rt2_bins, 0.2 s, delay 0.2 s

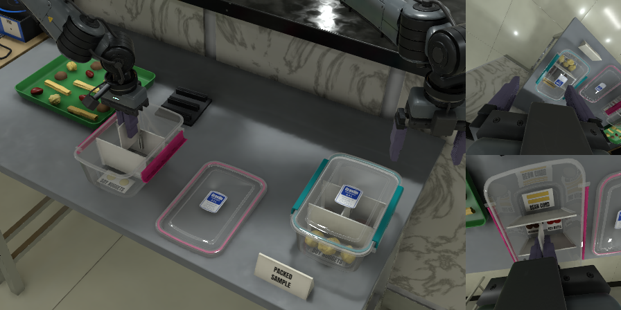R 212 -130 907, 0 0 -100, 41 91 0, 6. L 446 457 1100, 0 0 -100, 0 -100 0, 94. Base. Camera 1199 186 1778, -73 -6 -69, -8 100 1

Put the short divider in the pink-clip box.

0 128 128 114 128 128 128 255 128 128 128 128 128 128 0 128 128 128
